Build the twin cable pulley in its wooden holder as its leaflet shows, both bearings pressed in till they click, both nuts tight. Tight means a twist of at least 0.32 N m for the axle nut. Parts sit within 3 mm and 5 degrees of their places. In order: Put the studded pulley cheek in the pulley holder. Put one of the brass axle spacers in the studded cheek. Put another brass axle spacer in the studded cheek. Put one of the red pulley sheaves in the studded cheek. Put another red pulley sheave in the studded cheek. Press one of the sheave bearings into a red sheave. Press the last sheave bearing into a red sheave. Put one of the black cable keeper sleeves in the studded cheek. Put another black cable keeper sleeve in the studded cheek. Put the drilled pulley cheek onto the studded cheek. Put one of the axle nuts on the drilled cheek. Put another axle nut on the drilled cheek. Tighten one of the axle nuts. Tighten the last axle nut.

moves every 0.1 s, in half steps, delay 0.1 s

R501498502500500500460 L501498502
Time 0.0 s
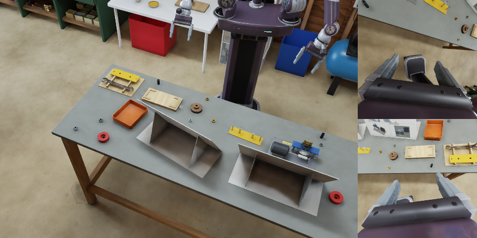C549 R504797655482576437403499526094e532687693 L665795592463592484412471538094e674686642

R503500497501492504460 L500500500497508497500
R509502490505480509460 L501500497493518492500
R515504483509466514474 L503502497489530487500
R517504478513456517500 L502502495485542482500
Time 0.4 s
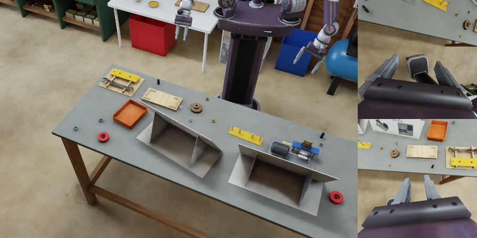C549 R505797653486577437401494516028e532687692 L666795592466592484415476547094e673686642

R520504475513450518500 L502502495484548480500
R523504476512448521500 L502502495483550479500
R521504477513446523500 L502504493483550479500
R521504477511444524500 L502502493483552479500
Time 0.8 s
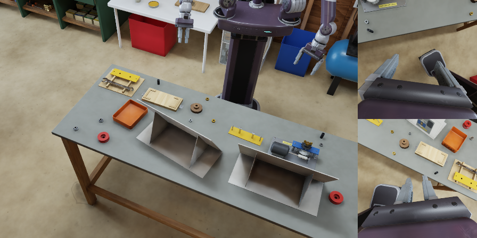C549 R509799648496581442405480478028e533687688 L666796591474595483435495576094e671686642

R520504475510444522500 L502502493483552479500
R520504475510446522500 L502502493486552480500
R519506478510446522500 L502502493486552480500
R519504478509446522500 L502502495485552478500
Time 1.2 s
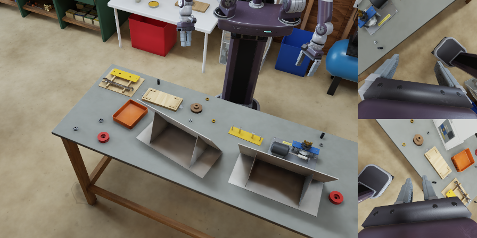C549 R514800642505586449427468440028e535687682 L666796589482597481470513595094e669686642

R519504478508446521500 L502502495488552479500
R519504478506444521500 L502502493488552479500
R519504476507444523500 L502502493488552479500
R519504478507446523500 L500502494488552479500
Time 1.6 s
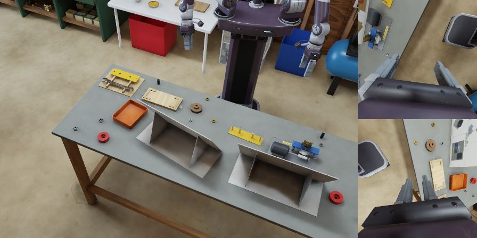C549 R518802637509590458463463414028e537687677 L666797587489597478512524596094e667687642

R519504478506446521500 L502502493488552479500
R519504478504444522500 L502502493490552478500
R519502476504444522500 L502500493489552476500
R516502475504446522500 L502500493489552476500
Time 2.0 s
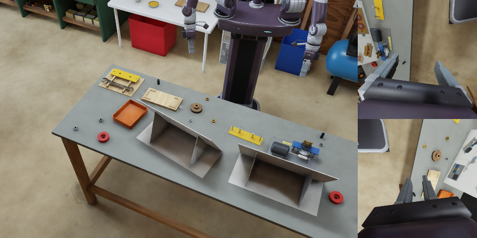C549 R522803632509593466508465407028e539687672 L666798585494596473552526581094e665687642

R517504476504446522500 L502502493491552478500
R517504476502444521500 L502502493491552478500
R518502474502444521500 L500502494491552478500
R518502474502444523500 L500500494491552476500
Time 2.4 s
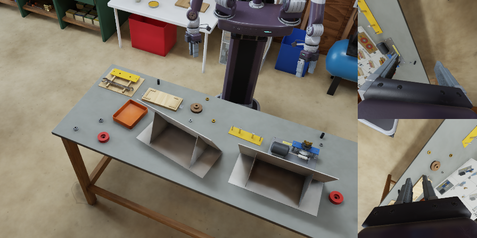C549 R525804626507596471550472418028e542688668 L666799583499595467583519552094e664688643

R519504476502444523500 L501500491491552476500
R518504474502444521500 L501502491491552476500
R516502475502446521500 L500500494491550478500
R518502474502446521500 L500500494493550477500
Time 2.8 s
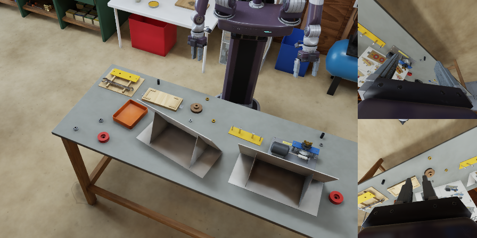C549 R529805620502597475583484446028e545689663 L666799580501592461599505515094e663689643

R517502472500444522500 L500500494493552475500
R517502472500444522500 L500502494490552474500
R519502471500444522500 L500502494490550474500
R518502469500444522500 L501500491492550473500
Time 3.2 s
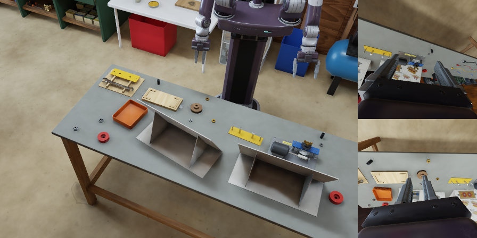C549 R532806614496597476599500485028e549690659 L666800579502589455596486476094e663690642

R518504469499444520500 L499500492492550473500
R518502469497446520500 L499500492492550473500
R520502469497446520500 L497500493492550473500
R520502469498444522500 L499500492490548474500
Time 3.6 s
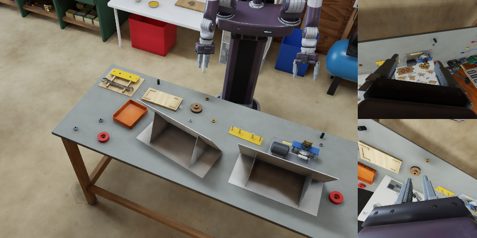C549 R536807607492596472595515526028e552691655 L665800576501586450575466444094e663692643

R521502466498444522500 L499500492489548472500
R521502466495444521500e510502470 L497500493491550471500e501506504
R523502465495446521500 L497500493491550471500
R523502465496444523500 L497502493489548472500
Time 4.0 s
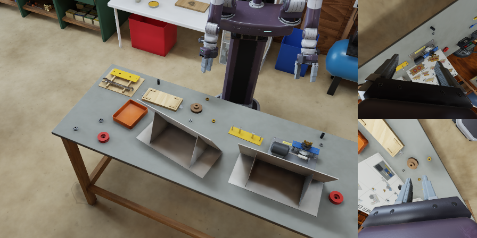C549 R540808600490594467573530562028e554692649 L665801574498583444542450424094e663694643

R523504465496444523500 L497502493489548470500
R524502463494446524500 L497498493489548470500
R524502463493446522500 L497500493489548470500
R524502463493444522500 L497502493487548471500
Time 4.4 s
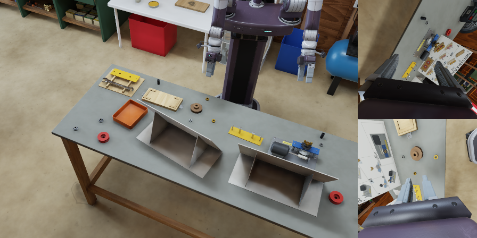C549 R545810592490591459536542584028e556694644 L664801572495579439500439421094e664696643

R525504465493444522500 L497500493486548469500
R526502462492446523500 L495500493486546469500
R526502462489446521500 L495500493486546469500
R526502462489446521500 L497500493486546469500
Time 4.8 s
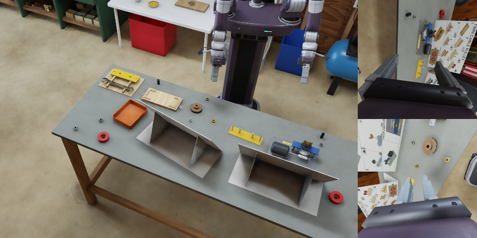C549 R550811583493587451492548587028e558698641 L663802570489574434459436435094e665699643

R526502462489446521500 L496498491483546468500
R526504462487446522500 L495500493483546468500
R526504462487446522500 L495500493481544469500
R529504463485446523500 L495500493481544469500
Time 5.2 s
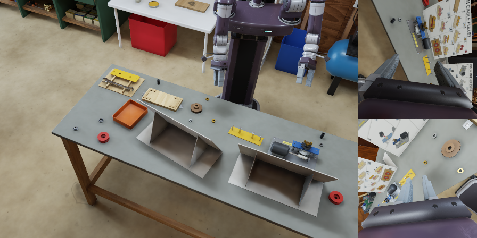C549 R556812574501582443450550571028e559702637 L662802568483570431426445462094e667702643

R528502461483446524500 L495500493481544469500
R528502461483448524500 L497500493481544467500
R528502461483448524500 L495500493479542467500
R529502463481448522500 L495500493477542468500
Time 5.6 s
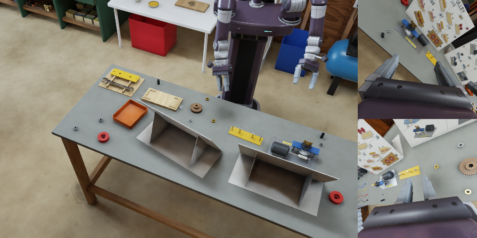C549 R562813565511576437419544539028e559707634 L662803565476565428407463498094e669705642

R529502463479450523500 L495500493478540470500
R529502463479450523500 L496500495478538472500
R528500461477448524500 L496500495481534473500
R526500462474450523500 L497498497483526479500
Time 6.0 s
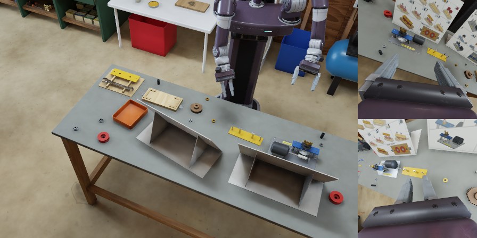C549 R569814557524570433405531499028e559712630 L661803564468560427406486530094e671709641

R518502474480464516500 L497498499489516487500
R507500491 L498498501496508495500
R501496502498496501500
L500498504500500500500
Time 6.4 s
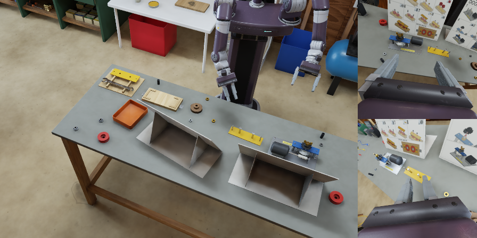C549 R572814552532565431405521476028e558717627 L660804563465558427409496541094e672711641

R499498503
hold
hold
hold
R499496503 L499496503
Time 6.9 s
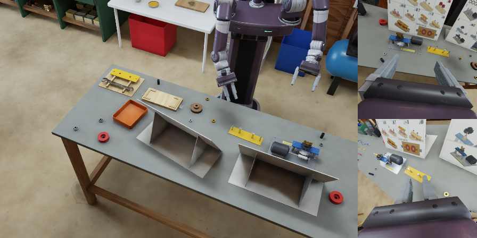C549 R572814552532565431405521476028e558717627 L660804563465558427409496541094e672711641

R500496504
hold
hold
R502498499496498501500
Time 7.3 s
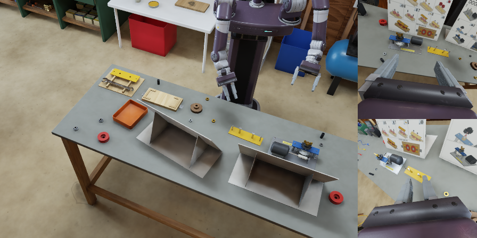C549 R572814552532565431405521476028e558717627 L660803563465558427409496541094e672711641

R510500488488484509500 L499498503497504497500
R520502475480468516500 L498498501495508493500
R522502472480466516500
R516500479484470515500
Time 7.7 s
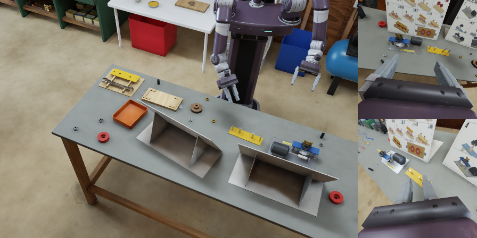C549 R575815547539561431410509457028e557722625 L660803563464558427410500544094e672711641

R512498487487478511500
R508498493490486508500
hold
R501496502498498501500
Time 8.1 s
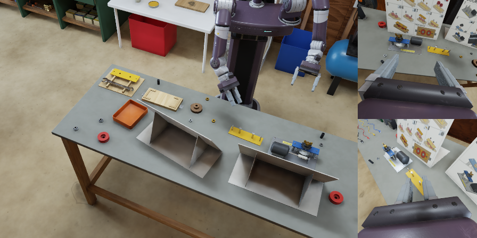C549 R577815545543559432415500447028e557724624 L660803563464558427410500544094e672711641

R501498502
hold
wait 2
R499502503 L499502503
R499514503e499518498 L499514503e500518500
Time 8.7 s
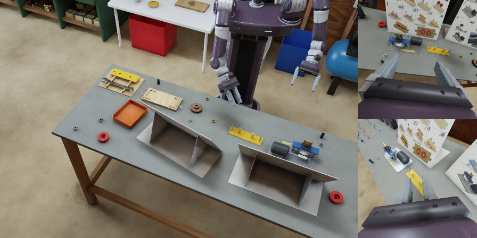C549 R577815545543559432416500446028e557724624 L660803563464558427410500544094e672711641

R499530503e499534498 L501530502e500534500
R501546502e499548498 L501544502e500546496
R501550502e499554498 L501550502e502550493
R501548502e499552498 L499550503e500550496
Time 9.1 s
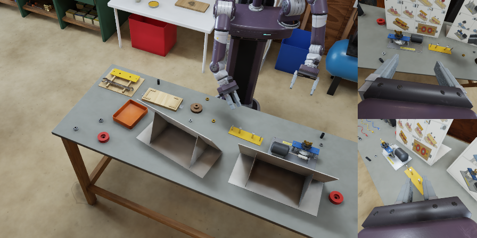C549 R577823545543559432416500446028e557731623 L660811563464558427410500544094e672717641

R499540503e500546500 L499542503e500546500
R499542503e499546498 L500542504e500546500
R499538503e499542498 L500538504e500542500
R501526502e501532502 L501526502e499532503
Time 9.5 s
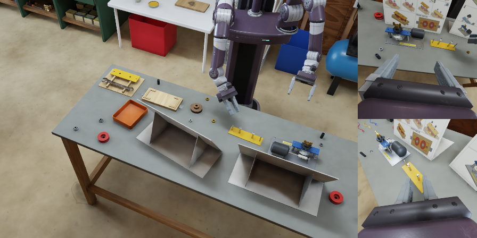C549 R577833545543559432416500446028e557741623 L660822563464558427410499544094e672727640

hold
hold
hold
R499500503 L499500503
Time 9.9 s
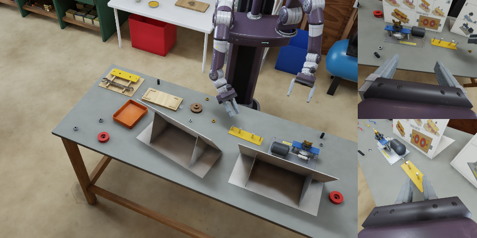C549 R577835545543559432416500447028e557745624 L660824563464558427410500544094e672731641

hold
R503500497
R517506476
R530516456
R537530447500498500500
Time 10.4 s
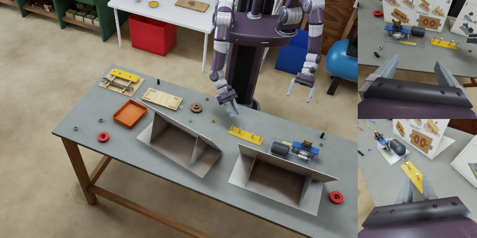C549 R579836543543559432416500446028e558746623 L660824563464558427410500544094e672731641

R536540450
R524548467
R508550488
R500542500
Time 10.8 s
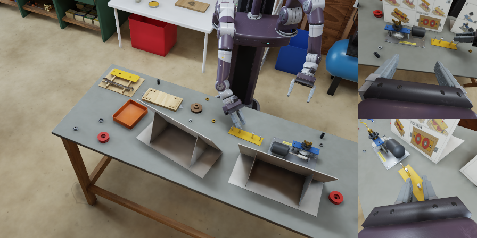C549 R586844532544559432416500445028e562759618 L660824563464558427410500544094e672731641

R500532504
R500522504
R499512503
R499506503
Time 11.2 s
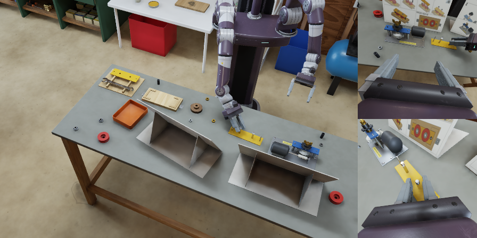C549 R586852532544559432416500446028e563766617 L660824563464558427410500544094e672731641

R499504503
hold
hold
R499504503501500497472
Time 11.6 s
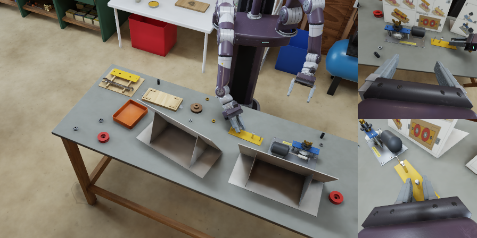C549 R586852532544559432416499446028e563766617 L660824563464558427410500544094e672731641

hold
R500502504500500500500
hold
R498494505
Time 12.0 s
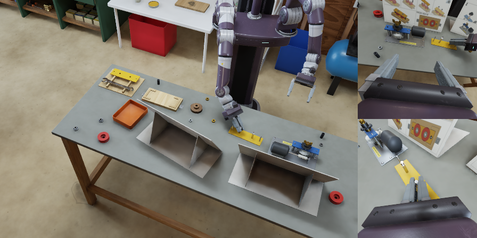C549 R586852532544559432416500446009e563767617 L660824563464558427410500544094e672731641

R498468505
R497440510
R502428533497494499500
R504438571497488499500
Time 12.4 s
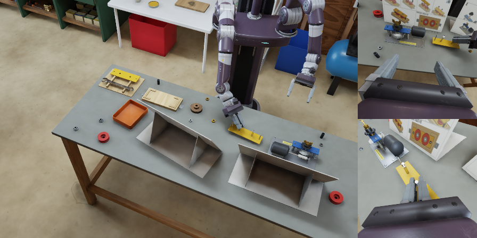C549 R586845533544559432416500445011e563761618 L660824563464558427410499544094e672731641

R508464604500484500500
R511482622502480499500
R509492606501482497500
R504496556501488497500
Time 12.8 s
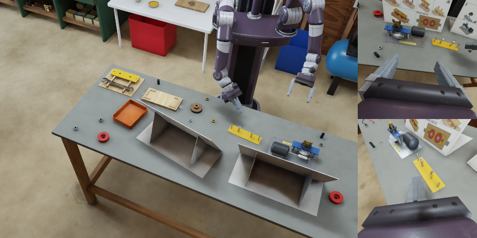C549 R587838555551558437423499436000e561745624 L660824563464558427410499544094e672731641

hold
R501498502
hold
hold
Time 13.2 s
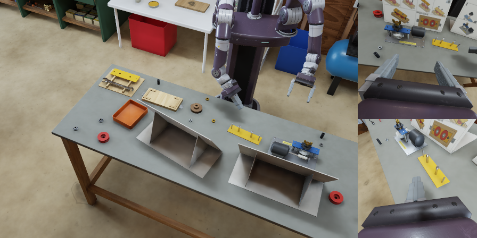C549 R588838559554558439425500434000e559743626 L660824563464558427410500544094e672731641

R497498475500504500528
R494500446500508500500
R491502422500510500500
R488504408500514500500
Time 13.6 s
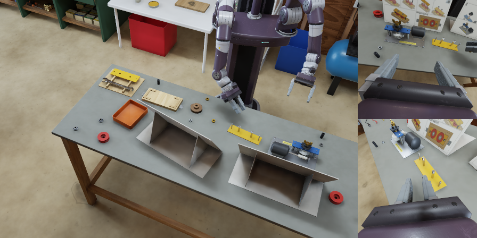C549 R587838551552558437423500436028e560745625 L660824563464558427410500544094e672731641

R491516420500512500500
R492530441500510500500
R495540470
R496544491498504501500
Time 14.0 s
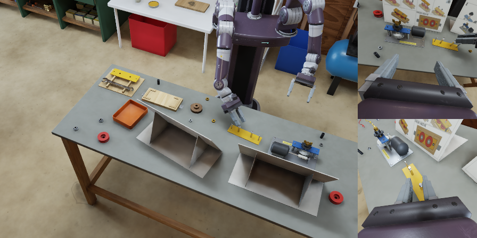C549 R585843535547559434419501442028e561756619 L660824563464558427410500544094e672731641

R498538501
R499528503
R499518503
R499512503
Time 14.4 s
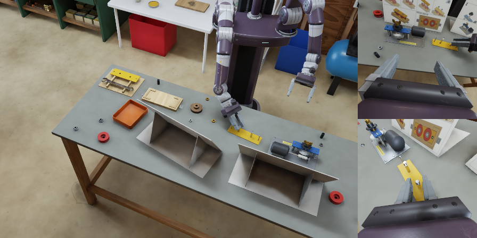C549 R585851535546559434418500443028e561764618 L660824563464558427410500544094e672731641

R501504502
hold
hold
hold
R499500503500500500472
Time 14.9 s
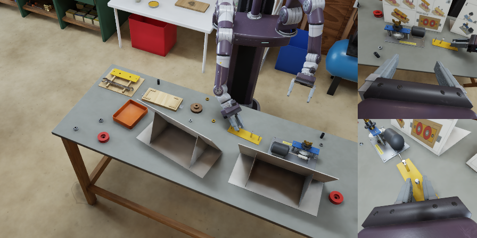C549 R585852535546558433418500443028e561765618 L660824563464558427410500544094e672731641

hold
hold
hold
R500484504
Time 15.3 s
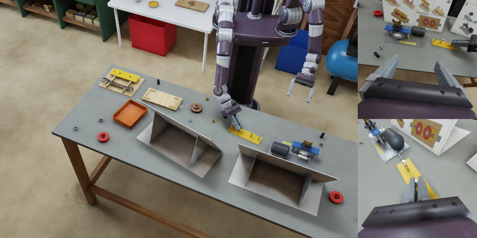C549 R585852535546559433418500443009e561765618 L660824563464558427410500544094e672731641

R500458504
R501434515498496501500
R504428544497492499500
R506442577497486499500
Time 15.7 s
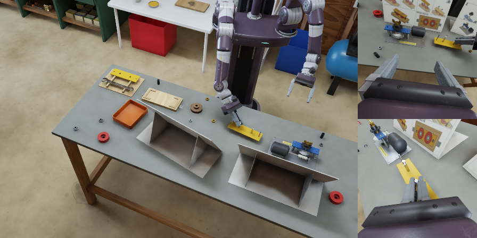C549 R585844538547560435419500442009e561758619 L660824563464558427410499544094e672731641

R508464604497478499500
R510480620499474498500
R511484629499474496500
R511484622499476496500
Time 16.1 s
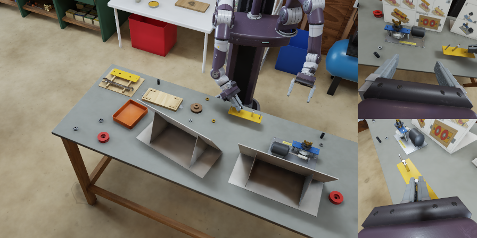C549 R587838561556559442429500430009e558744626 L660824563464558427410499544094e672731641

R510486616499476498500
R509486602497478499500
R506488583497482499500
R505490564499486498500
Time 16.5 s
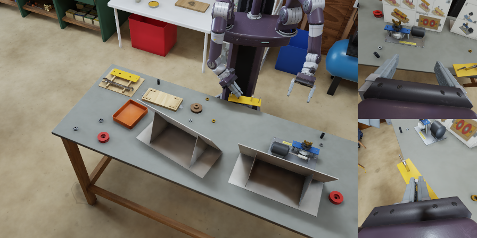C549 R588836584565559452441500419009e555737633 L660824563464558427410499544094e672731641

R503492546499492498500
R503492529499494498500
Re495498493 Le501500502
hold
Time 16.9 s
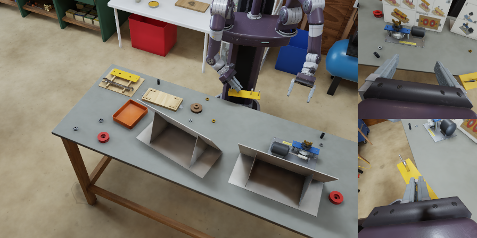C549 R589836593568559456446500416009e553735635 L660824563464558427410500544094e672731641

hold
hold
R499494503499500496500
hold
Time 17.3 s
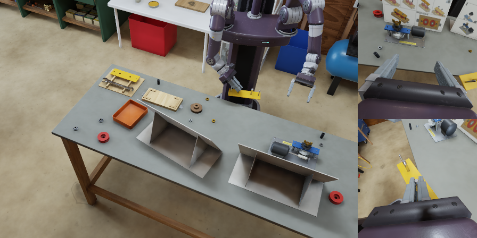C549 R589835593568559456446500416009e553735634 L660824563464558427410500544094e672731641

hold
B500497499
B501490495
B503479490
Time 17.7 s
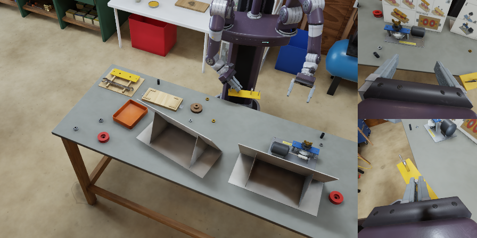C549 R588835593568559456446500416009e552735634 L659824563464558427410499544094e671731641

B504468485
B505458480
B506450475
B506442472
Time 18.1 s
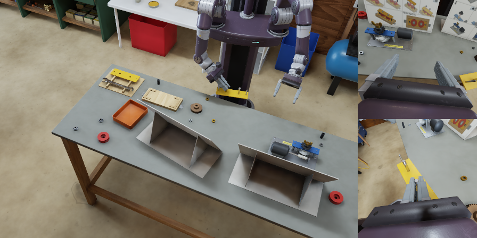C549 R567835595566559453442500419009e536735638 L637824561460558429413499549094e656731639

B506437470
B507435468
B507433467
B507434468
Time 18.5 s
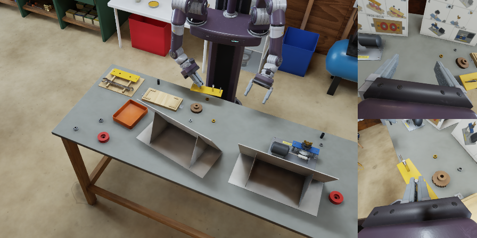C549 R531835601561559447434500425009e505735647 L597824562454558433417500556094e624731637

B506436469
B506441472
B506447475
B505457479
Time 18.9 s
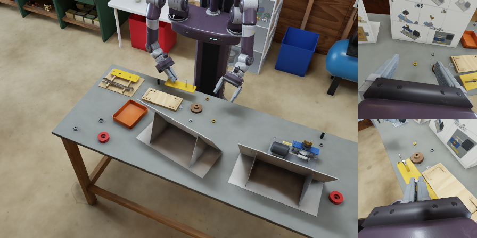C549 R495835611557558442428500431009e473735659 L557824566448558437423500563094e590731639

B504466483
B503476488
B502487493
hold
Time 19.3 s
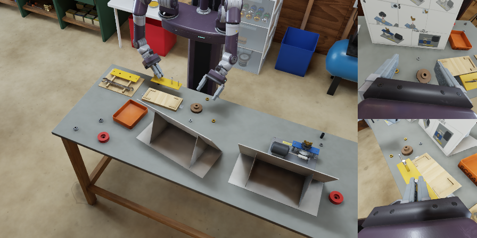C549 R477835617554558439425500434009e455735667 L537824569445558439426500567094e572731641

hold
hold
hold
hold
